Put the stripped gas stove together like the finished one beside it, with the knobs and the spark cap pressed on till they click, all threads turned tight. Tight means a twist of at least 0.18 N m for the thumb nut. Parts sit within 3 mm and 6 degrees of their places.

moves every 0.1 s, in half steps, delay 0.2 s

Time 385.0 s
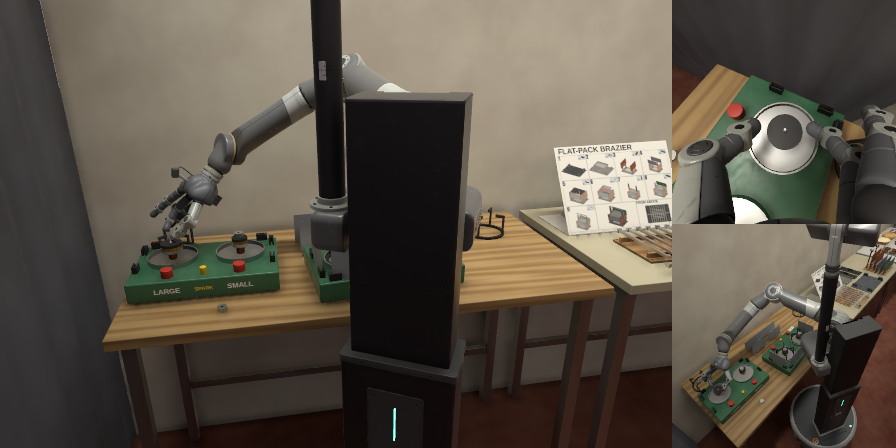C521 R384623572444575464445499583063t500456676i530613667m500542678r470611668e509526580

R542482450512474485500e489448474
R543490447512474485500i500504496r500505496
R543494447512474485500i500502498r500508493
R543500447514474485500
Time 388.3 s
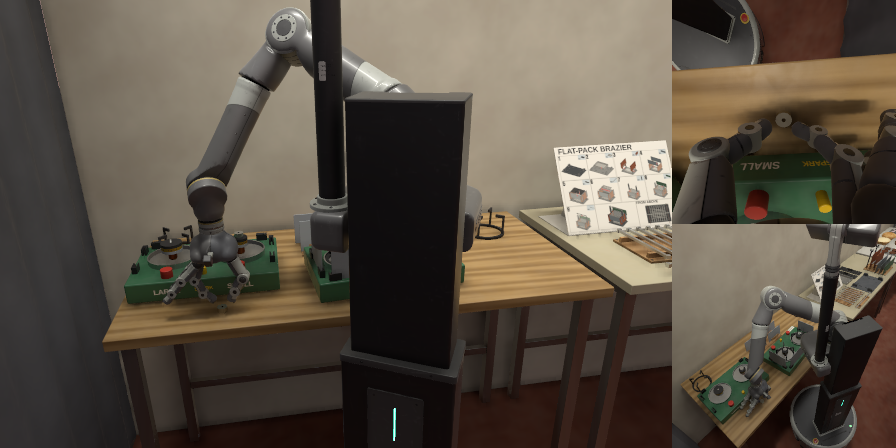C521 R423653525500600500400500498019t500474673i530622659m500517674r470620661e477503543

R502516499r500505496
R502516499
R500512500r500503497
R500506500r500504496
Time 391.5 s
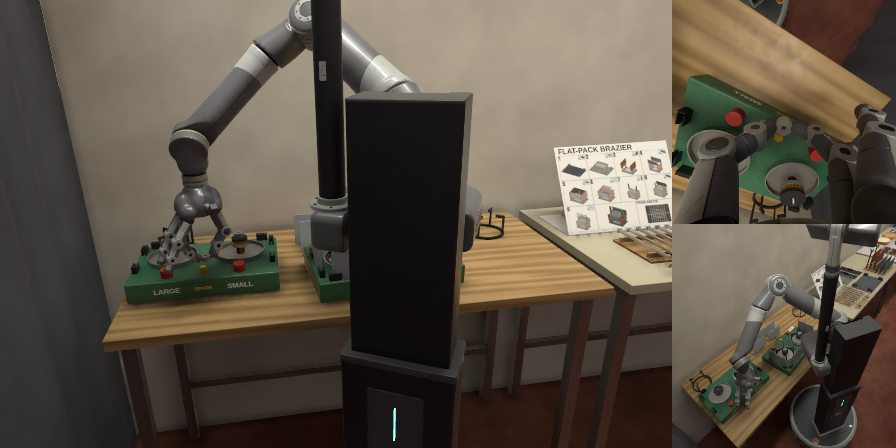C521 R413625537500600500419500442019t500478675i530600675m500519678r470599675e489495549

R452474552500466500500
R450478553500466500500
R449482554502466499500
R449488555502466499500
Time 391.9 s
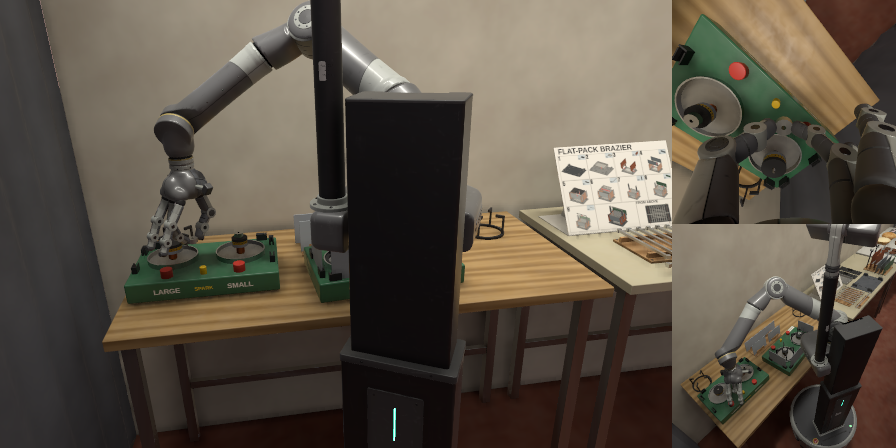C521 R403619548500600499436499423019t500478675i530600675m500519678r470599675e488499553

R449496555501466502500
R448502558501466502500
R450508557501468502500
R450514551501468502500
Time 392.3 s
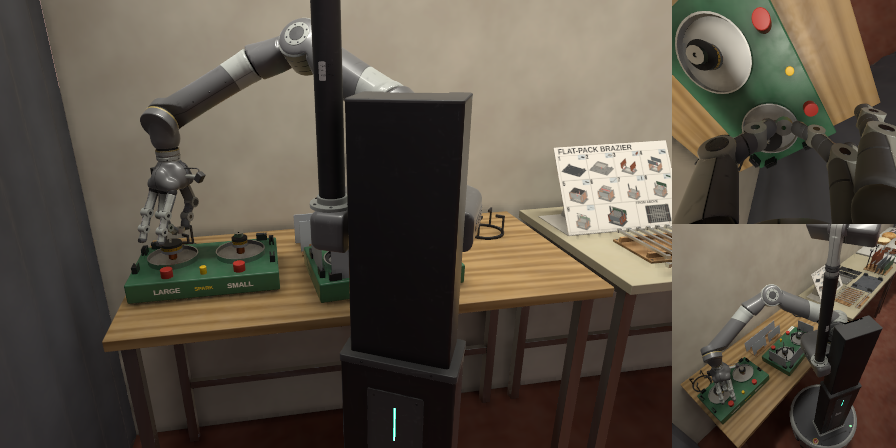C521 R391617560501600499459500409019t500478675i530600675m500519678r470599675e483508554

R459524541503466501500
R471530531503466501500
R485528518503476501500
R494522508501486502500
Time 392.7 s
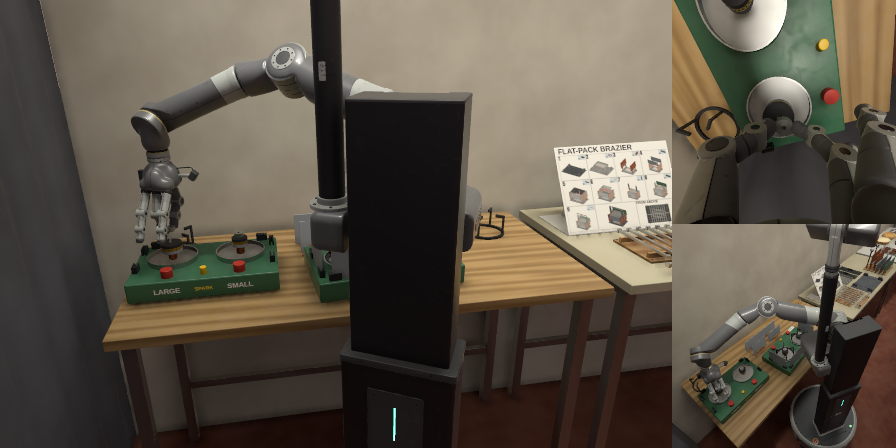C521 R382621571501600499483499401019t500478675i530600675m500519678r470599675e475521554

R499512503501492502500
hold
hold
hold
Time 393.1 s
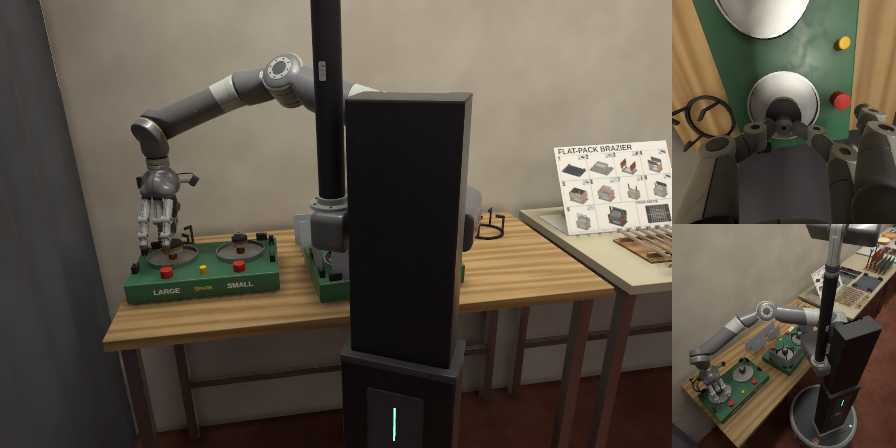C521 R380625573500600500494500400019t500478675i530600675m500519678r470599675e472526554

hold
R502502499
R502504499
R500506500
R500508500
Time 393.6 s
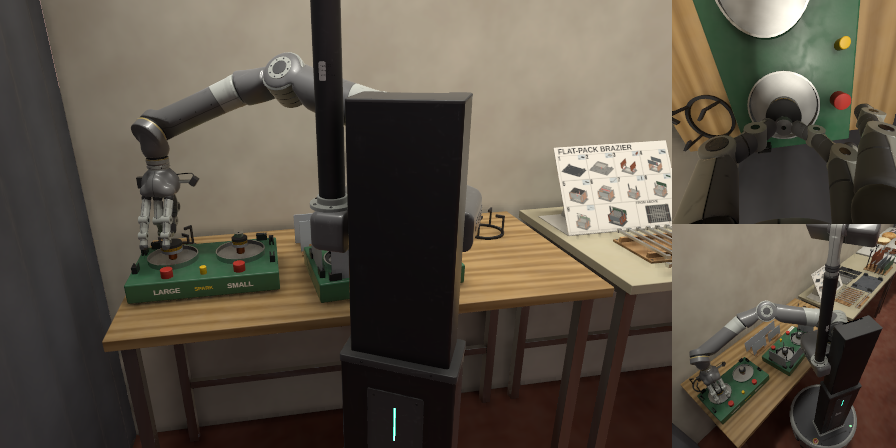C521 R380625573500600500493500400019t500478675i530600675m500519678r470599675e473526554

R499508498
R500508500
R502508499
R502508499
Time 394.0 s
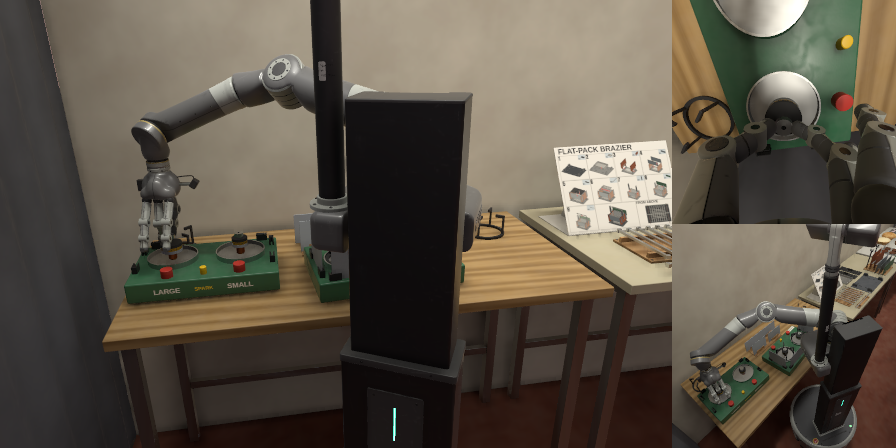C521 R380627573500600500493500400019t500478675i530600675m500519678r470599675e472527554

hold
hold
R500502500500546500500e490488482
R502502499499592498500e478474459
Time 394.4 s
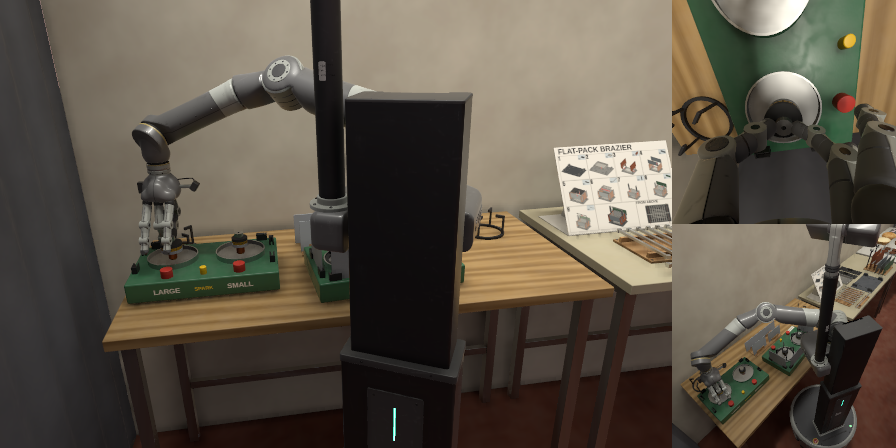C521 R380628573500600500493500400019t500478675i530600675m500519678r470599675e472528554

R501500497499606498500e474470448
R500500500500604500500
R500500500500602500500
R500500500500602500500
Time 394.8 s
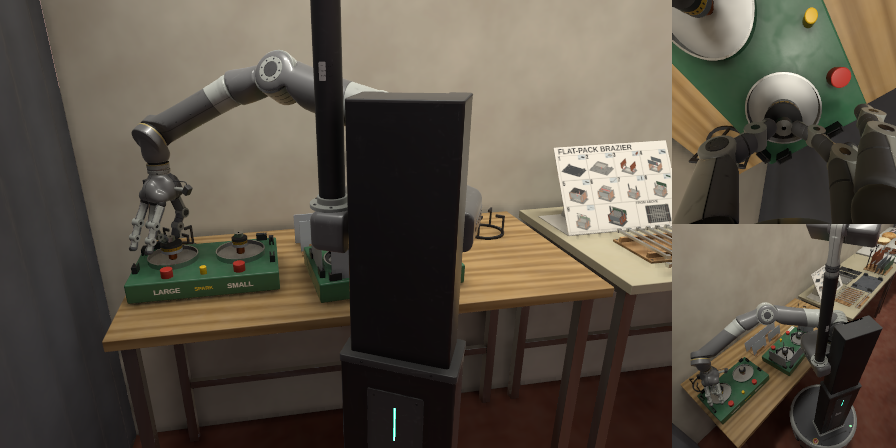C521 R380628573500600500443500418019t500478675i530600675m500519677r470599675e468523547

R500500500502602499500
R499500498500602500500
R500500500500602500500
R500500500500602500500
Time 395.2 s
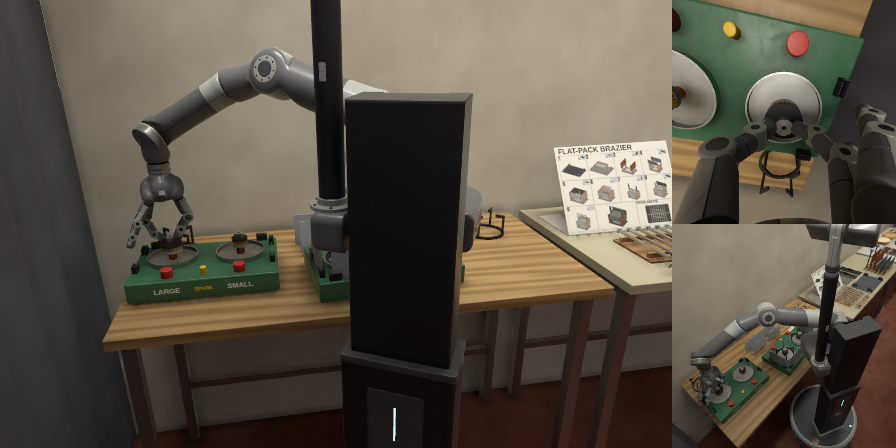C521 R380628573500600500402500483019t500478675i530600675m500520677r470599675e466521543

R500500500500602500500
R500500500500602500500
R500502500500602500500
R500502500500602500500
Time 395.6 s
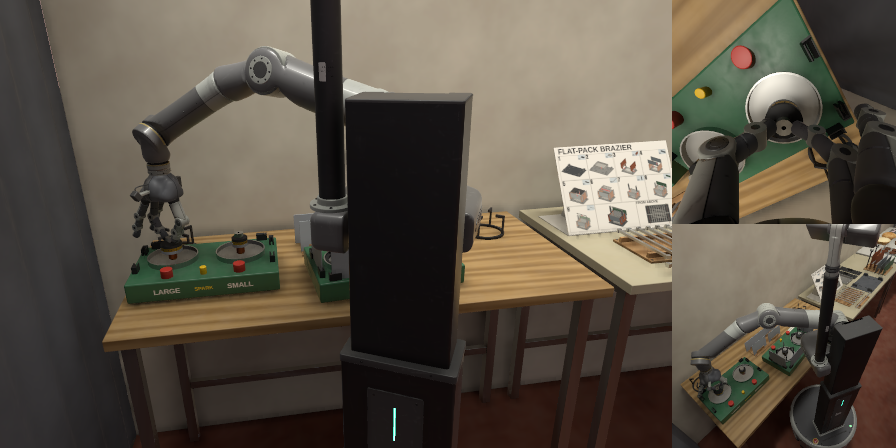C521 R380628573500600500418500558019t500478675i530600675m500520677r470599675e465520539

R500500500500602500500
R500502500500602500500
R500502500500604500500
R500500500500606500500
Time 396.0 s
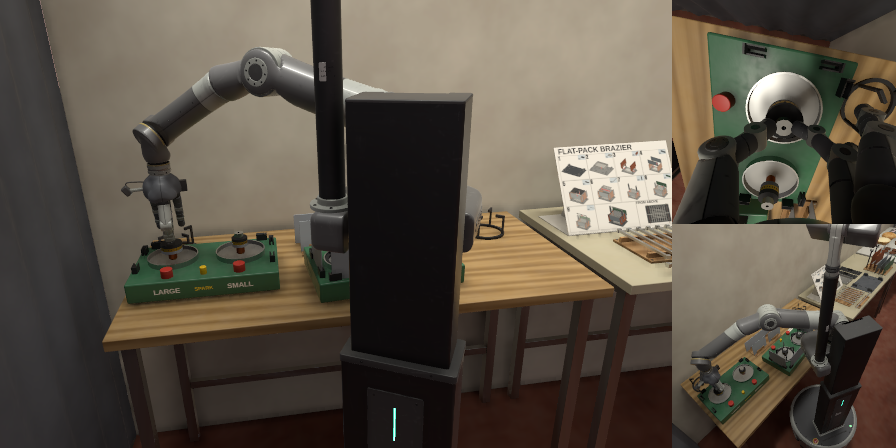C521 R380628573500600500493500600019t500478675i530600675m500520677r470599675e462520534

R500502500500606500500
R500502500500606500500
R500502500500608500500
R500502500501608497500
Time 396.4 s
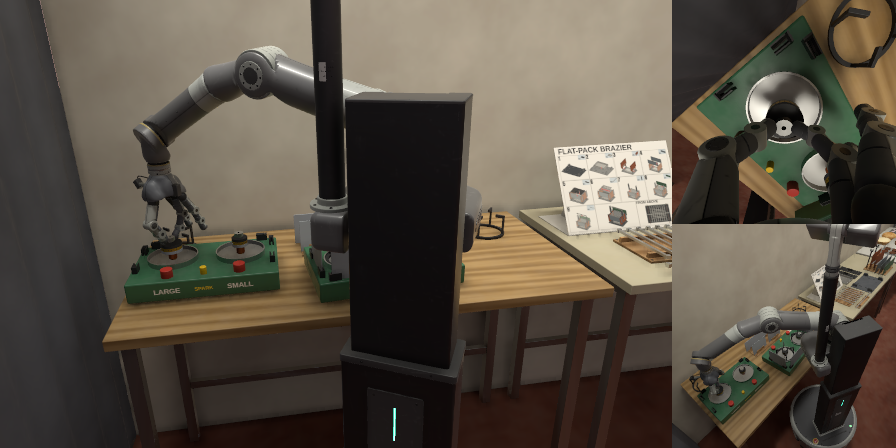C521 R380628573500600500559500580019t500478675i530600675m500520677r470599675e461520531

R500502500501608497500
R500502500500606500500
R500500500500590500500
R500500500500548500500
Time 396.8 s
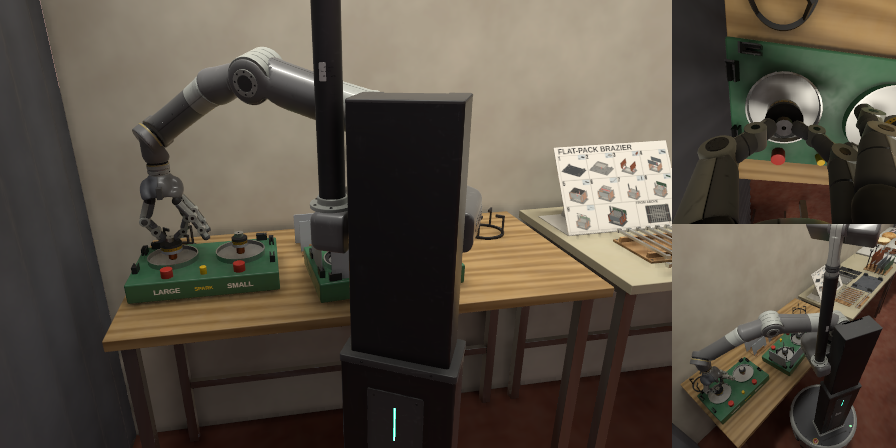C521 R380629573500600500599500510019t500478675i530600675m500520677r470599675e458521526

hold
hold
Rt500509497i500499500m500486495
R500502500500498500500t500504499m500494498
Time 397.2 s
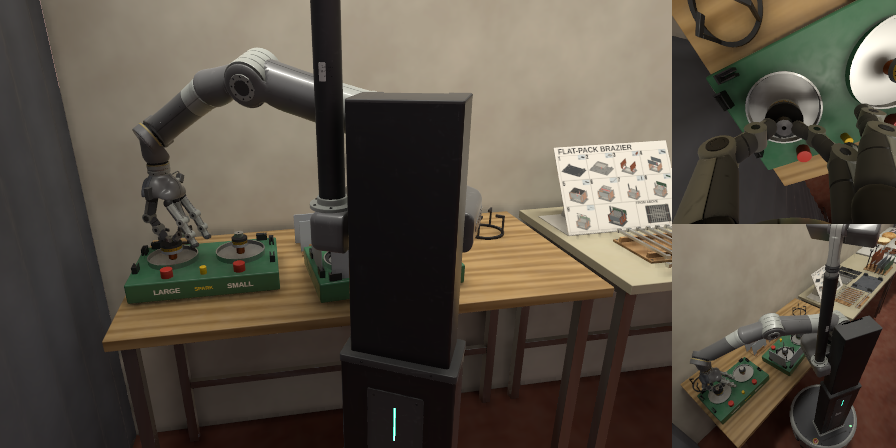C521 R380628573500600500595500469019t500478675i530600675m500520677r470599675e457522523

Rt500499500i500501500m500501500
R500500500500490500500t500498500i500501500m500502500
R503502501500452500500t500497500m500502500
R503502501500412500500t500496500m500503500
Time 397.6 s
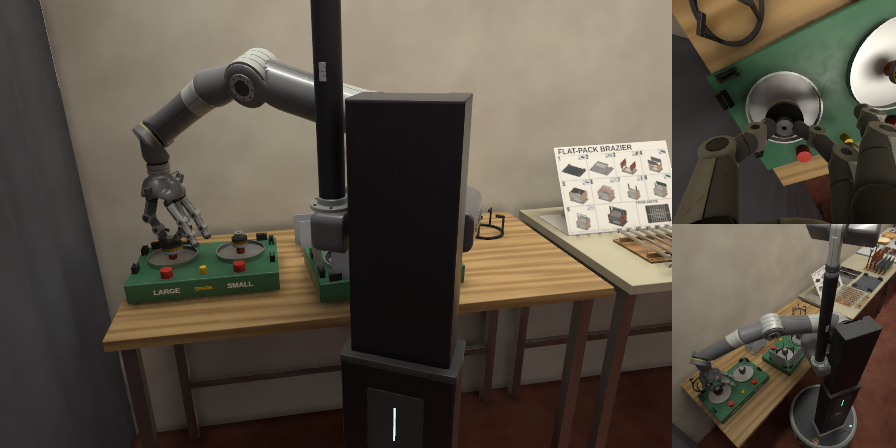C521 R380628573500600500596500471021t500477676i530600674m500522678r470599675e457522523

R501498502500394500500t500494500i500510494m500505500r500510494
R500498500500392500500t500494500i500517489r500515491
R500498500501394502500t500496500i500517488r500515490
R500498500500396500500i500514489m500502500r500512491
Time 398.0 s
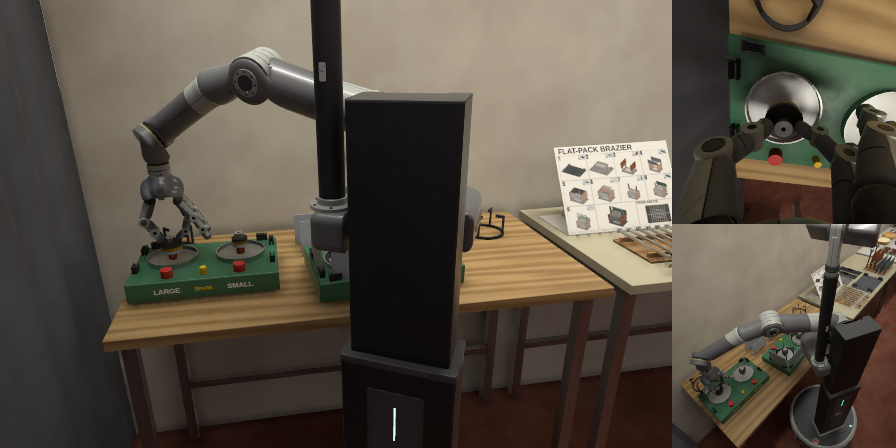C521 R380629573500600500594500535030t500472676i530604672m500525678r470604672e458521527

R500498500500396500500i500509493
R500500500498398501500i500507494r500507494
R500500500498398501500
R500500500500398500500i500502498
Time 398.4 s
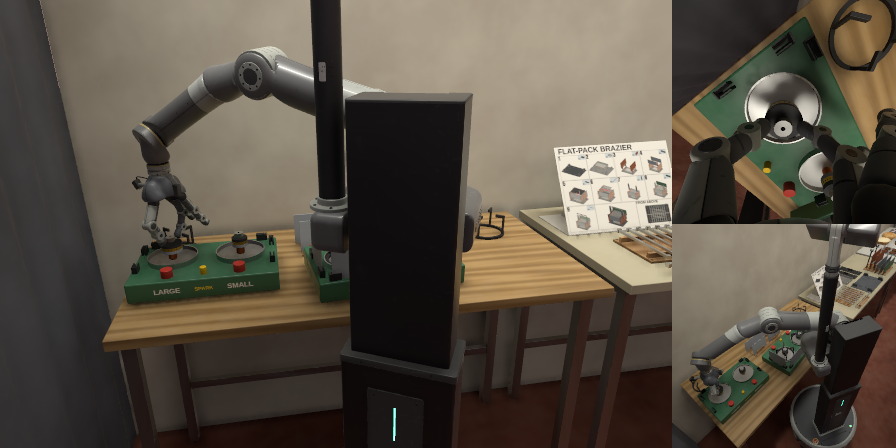C521 R380629573500600500530500595035t500469676i530622659m500528678r470614666e461520533

R499500498500398500500
R499500498500396500500i500501499
R503500501500398500500
R502498499500398500500
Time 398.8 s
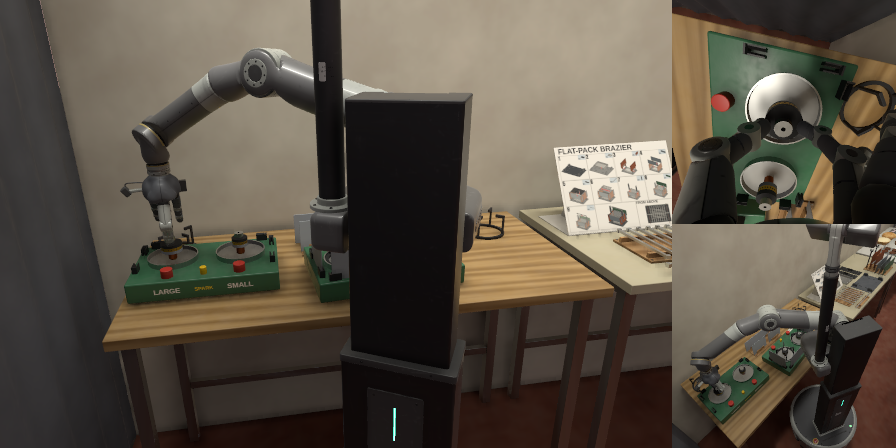C521 R380629573500600500462500593035t500469676i530624657m500528678r470614666e463520536

R500498500500398500500
R499500498498398501500
R500500500500398500500
R502500499500398500500
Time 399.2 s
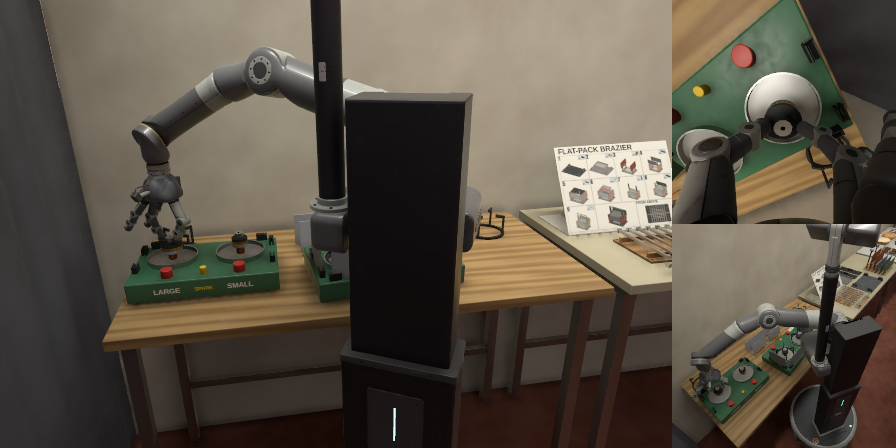C521 R380629573500600500407500538036t500469676i530625657m500528678r470614666e465521540

R502500499500398500500
R500500500500400500500
R500500500500400500500
R502500499500402500500
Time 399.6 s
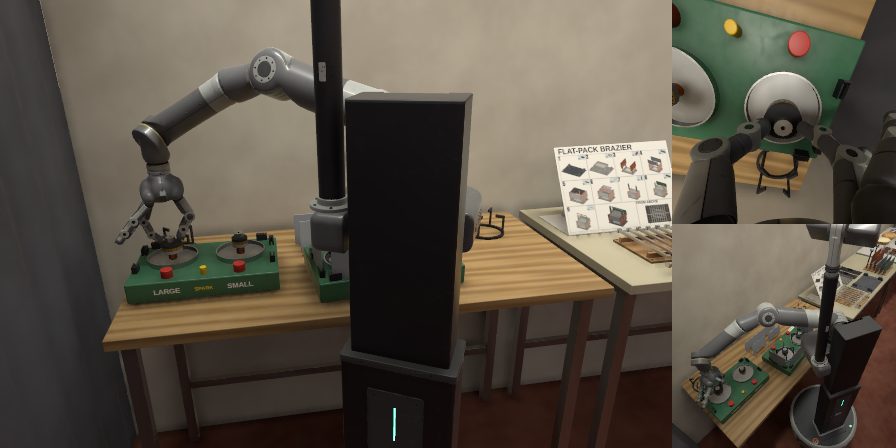C521 R380629573500600500408500461036t500469676i530625657m500528678r470614666e467522544

R502498499500402500500
R502498499500402500500
R500500500500402500500
R499502498500402500500e509514520
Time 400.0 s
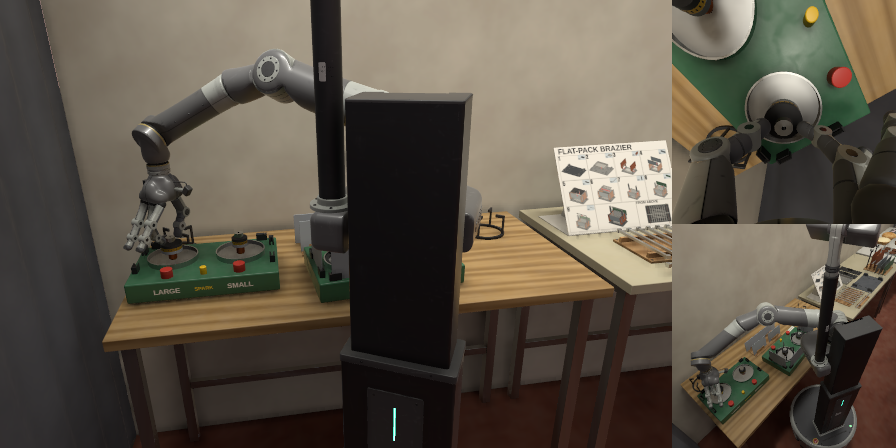C521 R380629573500600500460500408036t500469676i530625657m500528678r470614666e468523546

R502500499500402500500e519524538
R503500501500402500500e524534545
R501500502500400500500e523542543
R498498501500418500500e517538532
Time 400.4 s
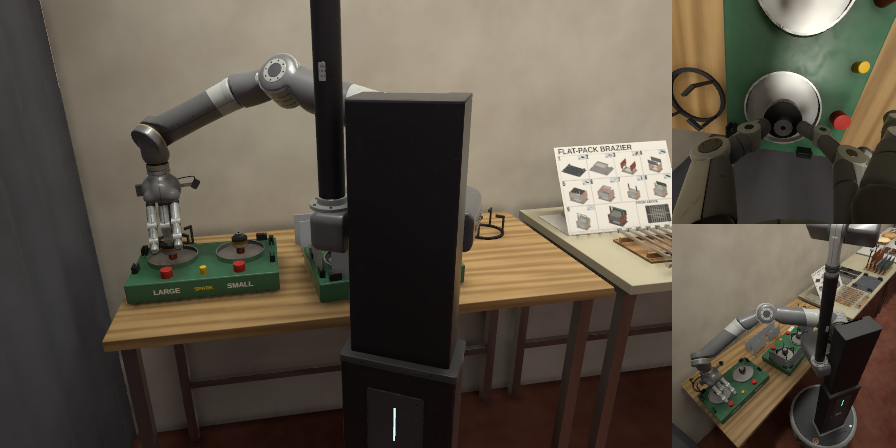C521 R380629573501600500543500410036t500469676i530625657m500528678r470614666e472528554

R500498500500458500500
hold
hold
hold
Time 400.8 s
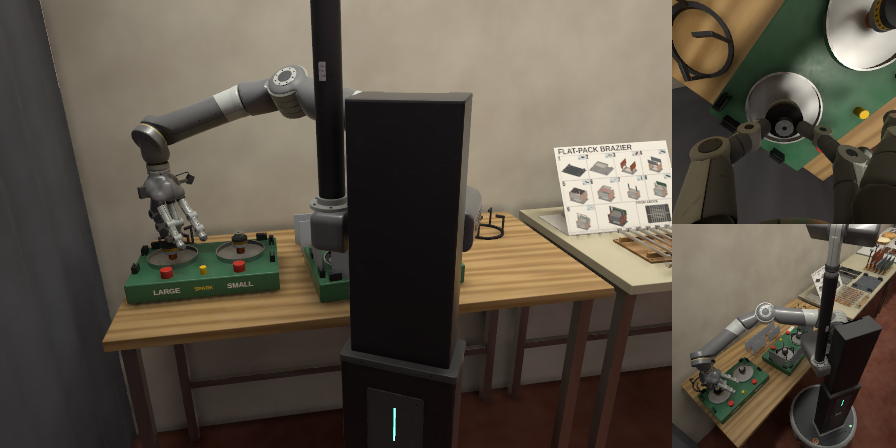C521 R380629573501600500574500433036t500469676i530625657m500528678r470614666e474533558

Rt500505500m500495500r500510491
hold
R501500497
Rt500505500m500495500
Rt500505500m500495500
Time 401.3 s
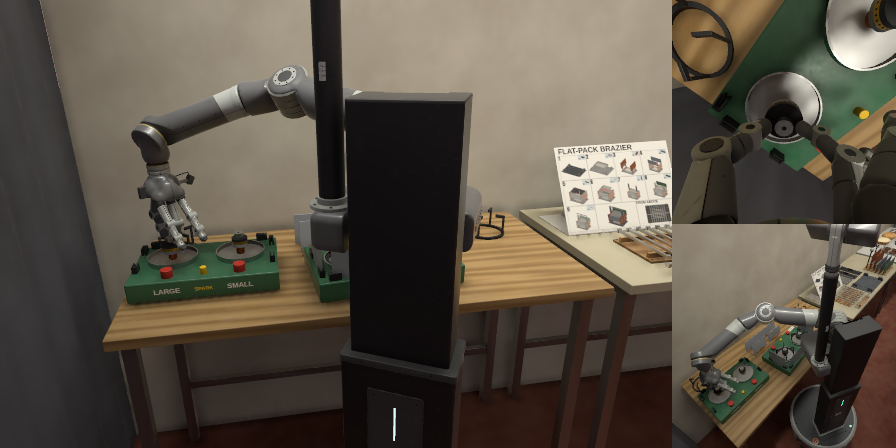C521 R380629573501600500573500432030t500472676i530625657m500525678r470617663e474533558

Rt500499500
Rt500501499m500498499
Rt500506498i500496503m500492497r500504497
Rt500511496i500493506m500486494r500499500
Rt500512496i500493506m500484494r500495504
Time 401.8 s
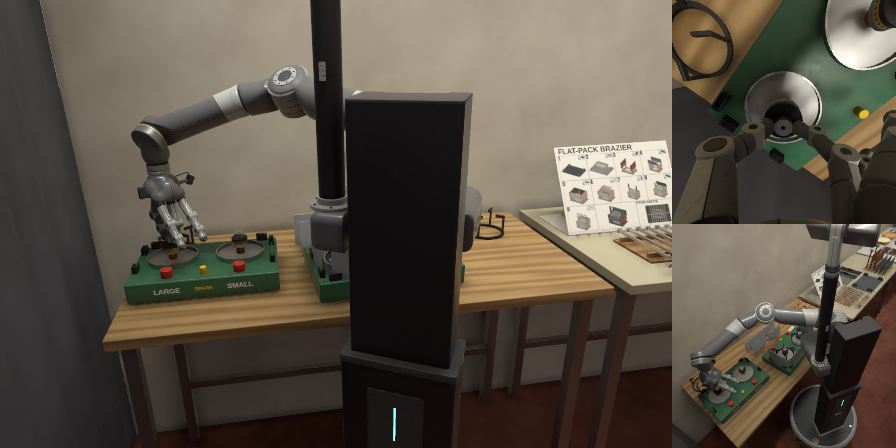C521 R380629572501600500573500432024t500474676i530625657m500521678r470619662e474533558

R500500500500518500500i500492506m500484494r500492506
R500500500500556500500i500492506r500492506
R500500500500586500500i500492506r500492505e493482486
R502500499500598500500i500492505r500492505e486464471
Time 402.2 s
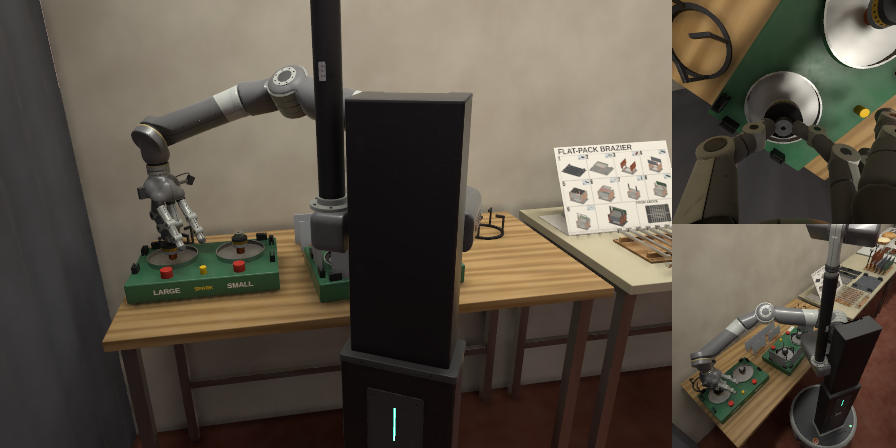C521 R380629572501600500569500428021t500476675i530617663m500520677r470616665e474533558

R502500499500602500500i500492505r500492505e479458458
R502500499500600500500i500492505r500492505e478462455
R500498500500600500500i500492505r500493504
R500498500500600500500i500492504r500496502
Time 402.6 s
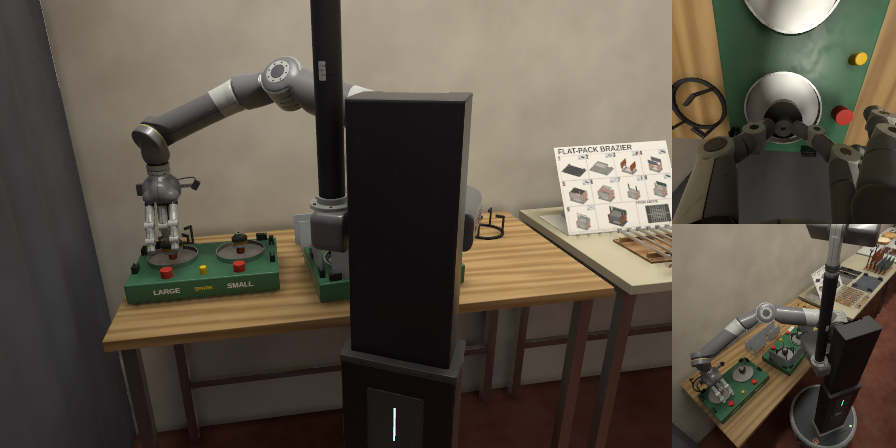C521 R380629572500600500505500400020t500476675i530607670m500520677r470606671e471527552

R500500500500598500500
R502500499500598500500i500496502r500498501
R500500500500598500500i500496501r500498501
R500500500499598498500
